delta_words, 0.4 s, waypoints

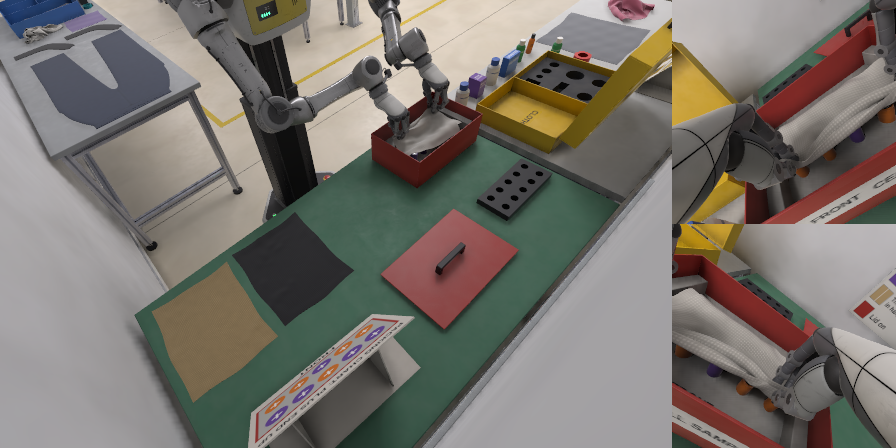R 130 799 990, 7 99 -8, 65 -10 -75, 2, tips 17 41 134, 26 59 135, 6 60 135, -11 47 60. L 273 801 1127, 7 99 -8, -65 10 75, 0, tips 18 -46 134, 28 -58 137, 7 -63 133, -12 -47 60. Base. Camera 1727, -9 79 61, 99 11 0

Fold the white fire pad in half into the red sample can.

R right 0 open 19t498489501i500511500m501510501r500498508 L right 0 open 19t497515500i498490498m500493502r501502507 B500500500
